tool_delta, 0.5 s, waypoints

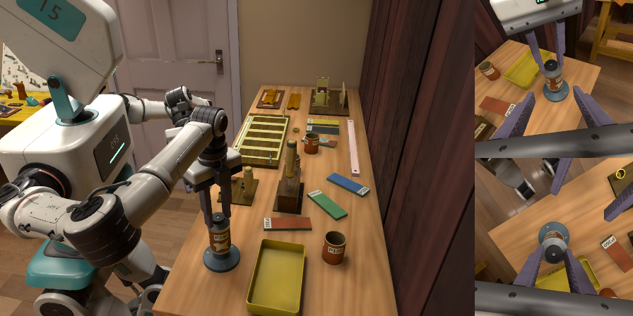R -70 559 625, 0 100 0, 78 0 62, 42. L -110 533 725, 28 67 -69, -93 0 -37, 76. Base. Camera 705, -2 53 85, 100 4 0

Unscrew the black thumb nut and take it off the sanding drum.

R500499500500500620500 L500500500 B500500500
